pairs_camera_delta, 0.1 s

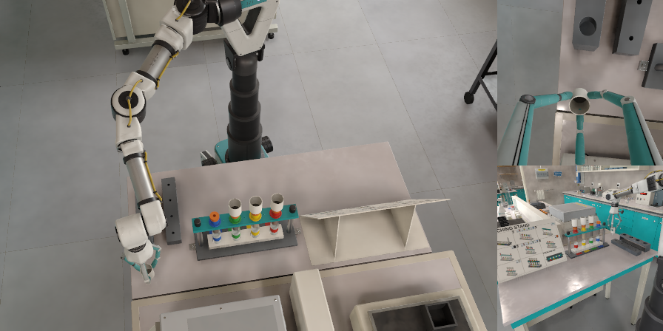R -329 341 1648, -1 56 83, 97 20 -13, 34, tips 0 -24 199, 19 11 199, -21 12 199. Base. Camera 1624, 1 -56 -83

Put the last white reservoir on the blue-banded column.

position x=+3 y=-26 z=-35 rotation rx=-0.1 ry=+0.0 rz=+0.0 grip=-15 thumb thumb_x=+0 thumb_y=+11 thumb_z=-3 index index_x=-15 index_y=-9 index_z=-5 middle middle_x=+16 middle_y=-9 middle_z=-5 | base forward=+0 left=+0 turn_left=+0.0
